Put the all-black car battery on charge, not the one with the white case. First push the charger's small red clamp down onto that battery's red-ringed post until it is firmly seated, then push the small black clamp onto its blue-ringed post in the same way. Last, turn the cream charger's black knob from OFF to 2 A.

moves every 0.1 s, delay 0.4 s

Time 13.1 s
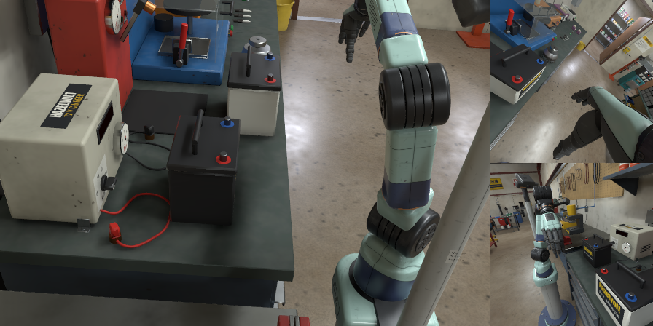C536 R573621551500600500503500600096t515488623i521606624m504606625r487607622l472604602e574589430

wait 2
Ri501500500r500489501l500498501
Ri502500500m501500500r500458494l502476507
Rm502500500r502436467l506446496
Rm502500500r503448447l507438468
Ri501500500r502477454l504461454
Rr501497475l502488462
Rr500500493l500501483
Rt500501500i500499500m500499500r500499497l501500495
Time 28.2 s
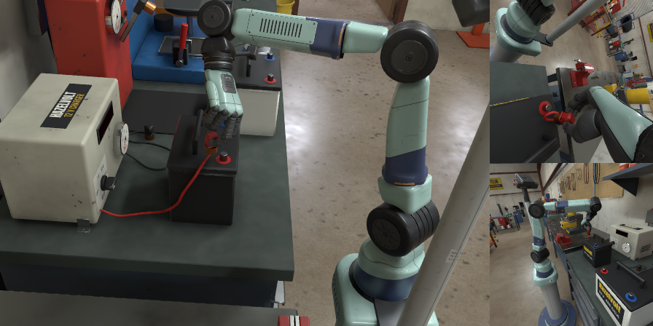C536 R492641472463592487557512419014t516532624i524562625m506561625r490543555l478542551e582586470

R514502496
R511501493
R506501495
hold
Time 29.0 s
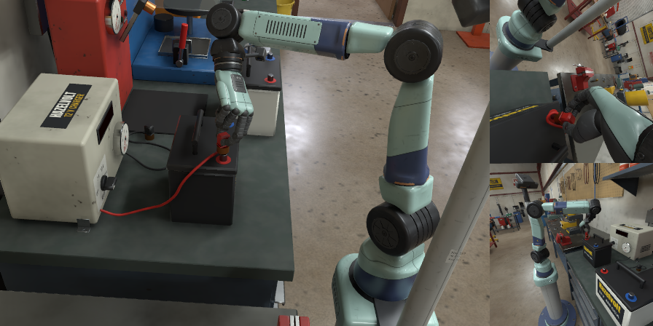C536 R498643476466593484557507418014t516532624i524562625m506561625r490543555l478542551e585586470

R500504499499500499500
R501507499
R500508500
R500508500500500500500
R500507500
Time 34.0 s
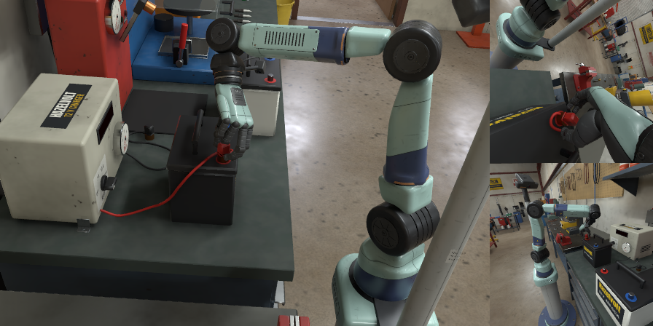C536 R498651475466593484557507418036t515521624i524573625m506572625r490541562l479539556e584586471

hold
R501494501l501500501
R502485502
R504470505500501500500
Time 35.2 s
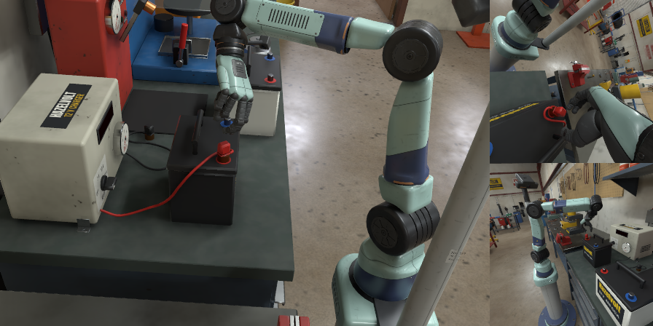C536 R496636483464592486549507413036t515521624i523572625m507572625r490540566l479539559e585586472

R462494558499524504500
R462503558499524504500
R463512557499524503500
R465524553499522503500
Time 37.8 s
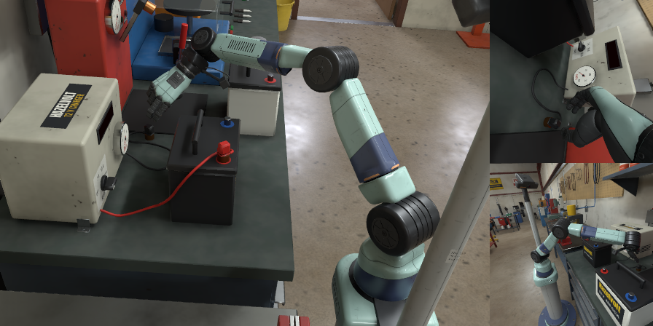C536 R450678554456587523454500411036t515521624i523572625m507572625r490540566l479539559e556616509

R488522505
R489520505
R491517504
R493514504
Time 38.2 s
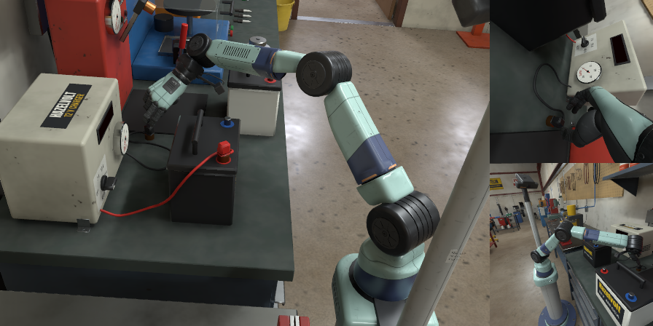C536 R447685555456587523454500411036t515521624i523572625m507572625r490540566l479539559e552621512

R495510503
hold
hold
R500500500
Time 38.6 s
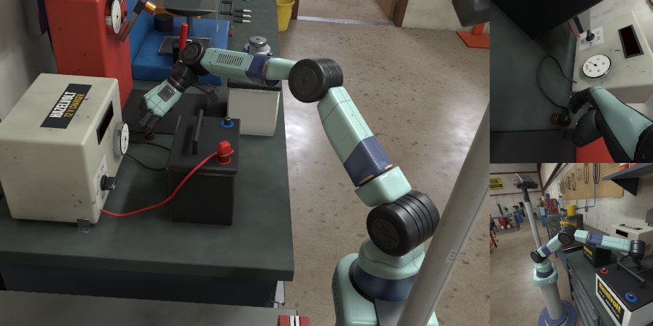C536 R443691557456587523454500411036t515521624i523572625m507572625r490540566l479539559e549626514

hold
hold
Rt500505500i500496500m500496500
hold
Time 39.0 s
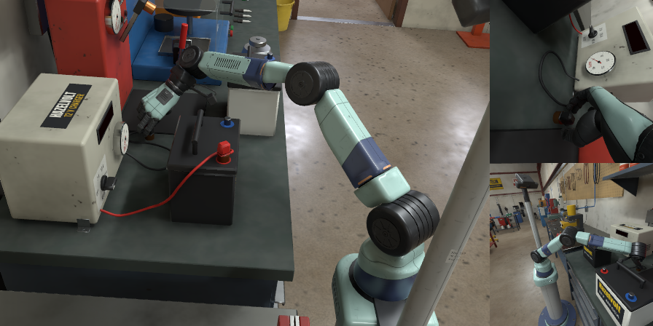C536 R442694558456587523454500411036t515521624i523572625m507572625r490540566l479539559e548628515

Rt500505500i500496500
Rt500504500i500496500m500496500
Rt500504500i500496500m500496500
Rt500504500i500496500
Rt500504500i500496500m500496500
Rt500504500i500496500m500496500
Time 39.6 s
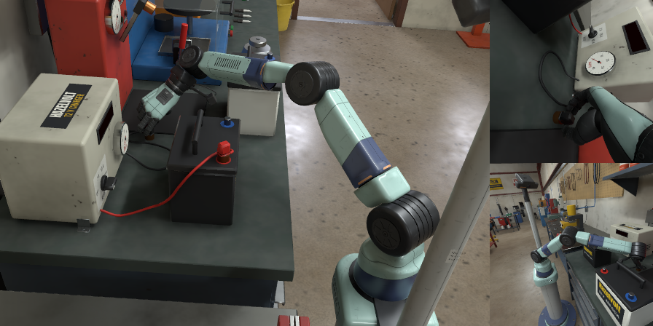C536 R442694558456587523454500411027t515526624i523568625m507568625r490540566l479539559e548628515

Rt500504500i500496500m500496500
Rt501505498i500498499m500499499
Rt502515495i499494498m499495498r500500498l500500498
Rt503524491i498490496m499491496r500500497
R502497499t502524491i498488496m499489495l500500497
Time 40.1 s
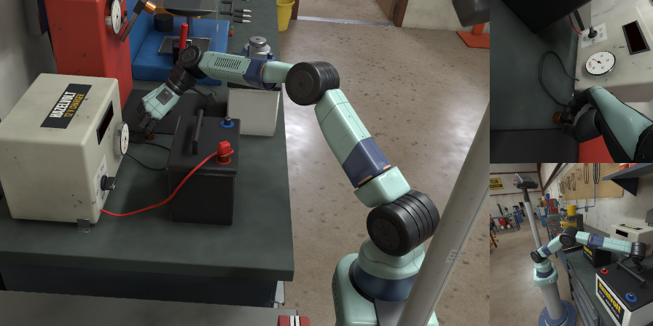C536 R442694558456587523454500411018t515530625i524563625m507563625r490540566l479539559e548628515

R504491498r500500497
R510480495i498487496m500489495r500500497l501501498
R516467491l501501498
R523455487r500500497l501501498
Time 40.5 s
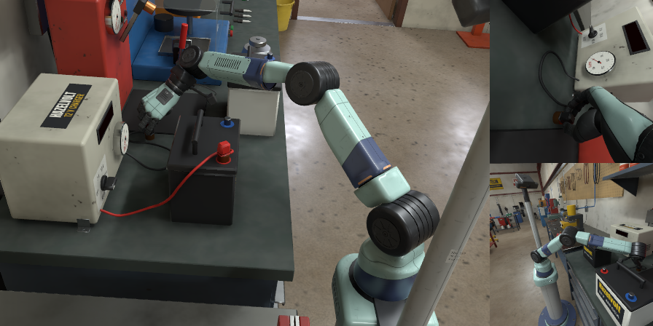C536 R442694558456587523454500411015t515533624i524563625m506563625r490540564l479540558e548628515

R527446485500501500500e526459478
R530440484r500501497l500500498e528457474
R532437483500502500500
R533436481500502500500r500501498l499500498
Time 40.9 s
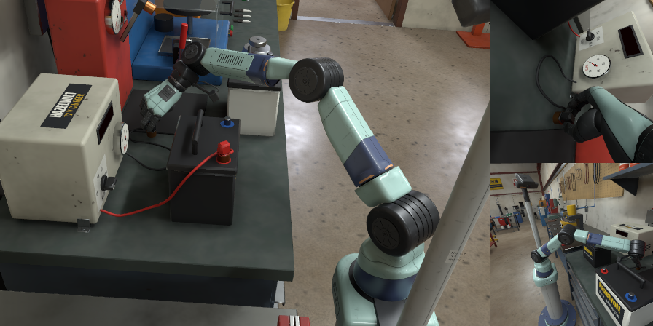C536 R444689557456587523454500411014t515533624i523562625m507563625r490540561l479540555e551624513

R533437478500502500500
R532440472500502500500r499501498l500501499
R530445462499502499500
R528454451499503499500
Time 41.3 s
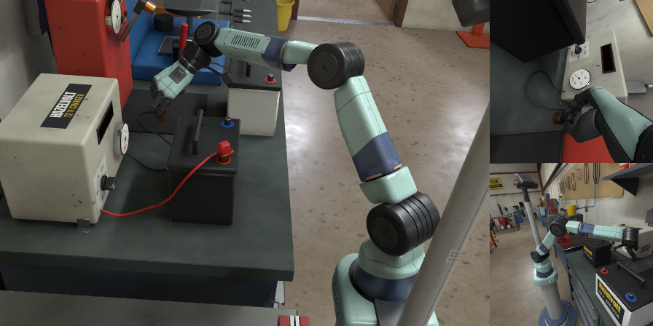C536 R453671552456586524453500412014t515533624i523562625m507563625r491541558l479541553e559611506

R527463443
R530473441500503500500
R538482445
R547490454500502500500
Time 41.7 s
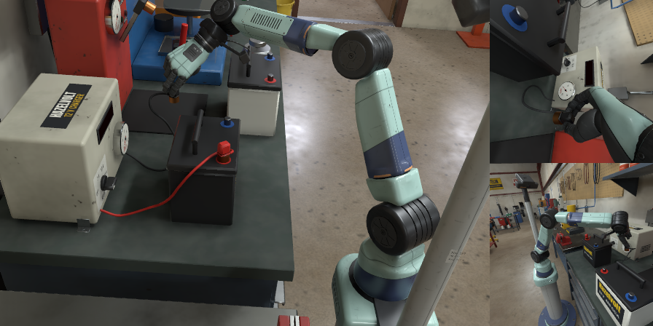C536 R464651543456586525451500413014t515533624i523562625m507563625r490542556l478541551e570599496

R554498467500502500500
R551502479
R541504488499502499500
R527503494
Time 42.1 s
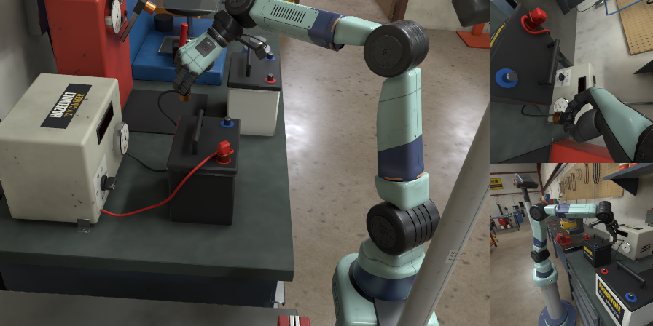C536 R473641526457586526448500415014t515533624i523562625m507563625r490542556l478542551e582589479

hold
R506500499500500500500
hold
hold
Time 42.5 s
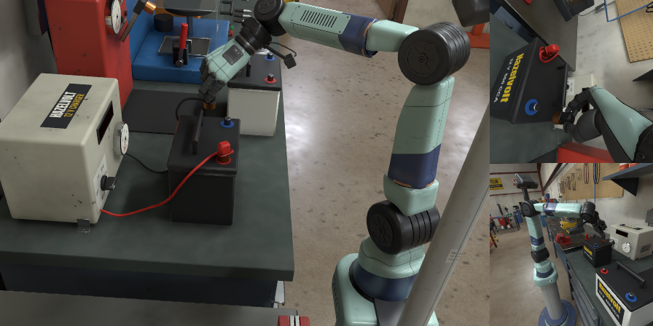C536 R489641517457586527446500416014t515533624i523562625m507563625r490542556l478542551e593584464

hold
R504500497499500500500
R508501495498500500500
R513502492497500500500
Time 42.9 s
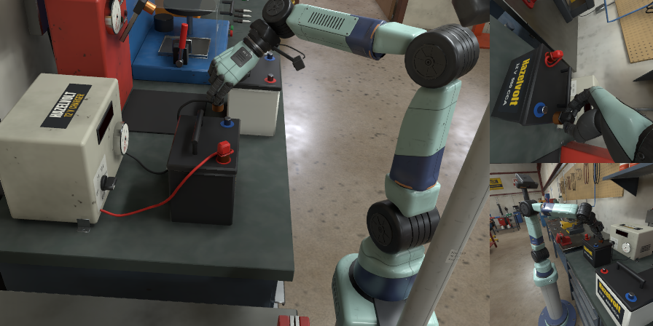C536 R493641516458587527446500416014t515533624i523562625m507563625r490542556l478542551e594584461

R515504491497500500500
R514505491
R512505493
R508504495
hold
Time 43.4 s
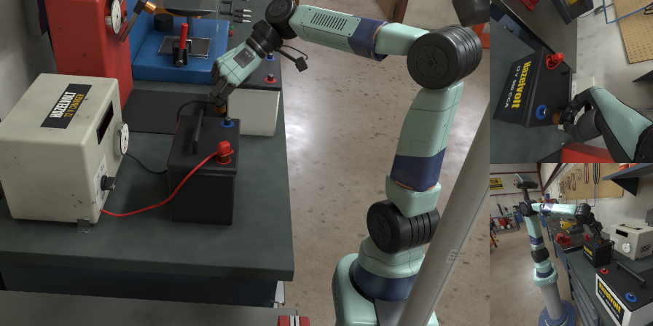C536 R495641515458587526446498416014t515533624i523562625m507563625r490542556l478542551e595583459

hold
R500500500
hold
hold
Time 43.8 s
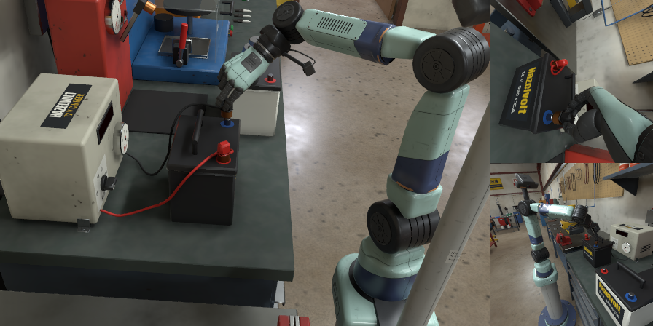C536 R499643513458587524446497416014t515533624i523562625m507563625r490542556l478542551e597583456

R500502500
R500504500
R500507500
R500508501
R500508501
R500507501
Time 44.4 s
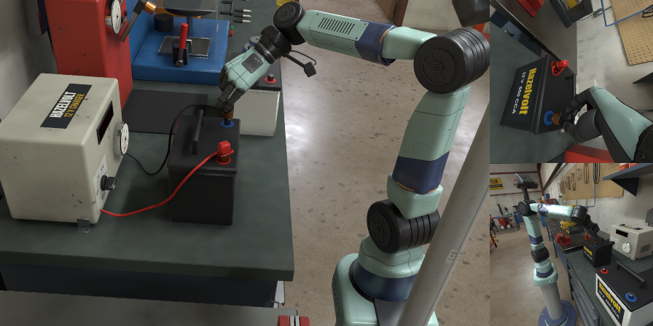C536 R499643512458587524446497416014t515533624i523562625m507563625r490542556l478542551e597583455

R500505500
hold
hold
hold
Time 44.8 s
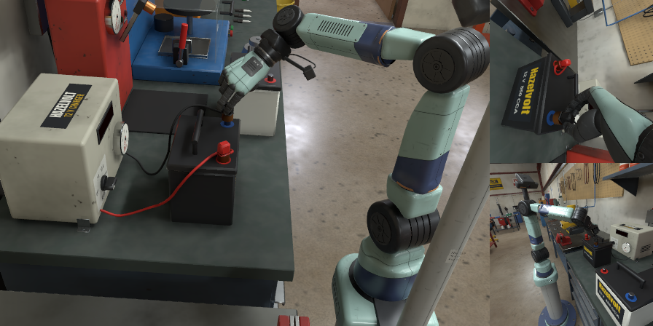C536 R499646512458587524446497416014t515533624i523562625m507563625r490542556l478542551e597583456

hold
R500504500
R500508500
R500512500
